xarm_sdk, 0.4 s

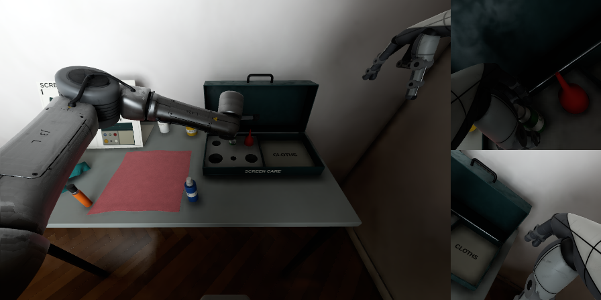R 539 -390 377, 0 0 -100, 100 0 0, 104, tips 9 -10 133, 26 112 135, 7 113 135, -11 43 71. L 719 -35 76, 0 0 -100, -100 0 0, 42, tips 14 -21 134, 26 -79 135, 7 -80 136, -11 -45 67. Base. Head 0 42. Camera 139 -2 523, 74 0 -67, 0 -100 0
right.set_servo_cartesian([538.7, -390.4, 377.0, -179.9, -0.1, 90.0])
right.set_gripper_position(850)
right.move_thumb(8.7, -10.1, 133.0)
right.move_index(25.8, 112.2, 134.9)
right.move_middle(6.5, 112.7, 135.3)
right.move_ring(-11.1, 43.4, 71.3)
left.set_servo_cartesian([719.3, -34.9, 75.5, 180.0, 0.1, -90.0])
left.set_gripper_position(345)
left.move_thumb(13.7, -21.0, 134.3)
left.move_index(26.1, -78.8, 135.3)
left.move_middle(6.7, -79.7, 135.6)
left.move_ring(-11.1, -44.7, 67.0)
base.move(0.0, 0.0, 0.0)
head.move(0.0, 42.0)

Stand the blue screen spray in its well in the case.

right.set_servo_cartesian([538.6, -390.5, 377.0, -179.9, -0.1, 90.0])
right.move_thumb(8.8, -9.9, 133.1)
right.move_index(25.9, 112.3, 134.9)
right.move_ring(-11.2, 43.2, 71.9)
left.set_servo_cartesian([719.3, -34.9, 79.4, 180.0, 0.0, -90.0])
left.set_gripper_position(342)
left.move_thumb(13.8, -21.0, 134.4)
left.move_middle(6.6, -80.2, 135.6)
left.move_ring(-11.1, -43.7, 70.4)
base.move(0.1, -0.1, 0.0)
head.move(0.0, 41.8)
